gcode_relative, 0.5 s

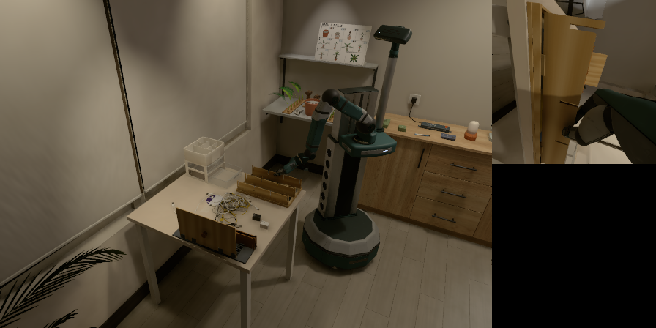R 90 -576 73, -48 -71 -51, 79 -61 9, 0, tips 18 39 124, 19 52 126, 7 45 63. Base. Camera 1734 -1137 1151, -84 19 -51, 22 97 0

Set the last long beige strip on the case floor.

G91 G1 X1.4 Y1.1 Z-1.8
